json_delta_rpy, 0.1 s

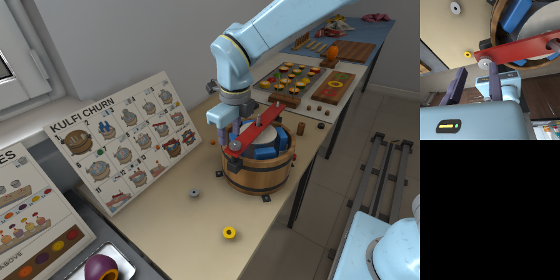R 494 9 229, 0 0 -100, -6 -100 0, 43. Base. Camera 243 393 564, 52 -59 -62, -78 -62 -6

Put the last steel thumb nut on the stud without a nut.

{"arm": {"position": {"x": 14.8, "y": 10.4, "z": -8.5}, "rotation": {"roll": 0.0, "pitch": -0.1, "yaw": 7.3}, "grip": 0.64}}
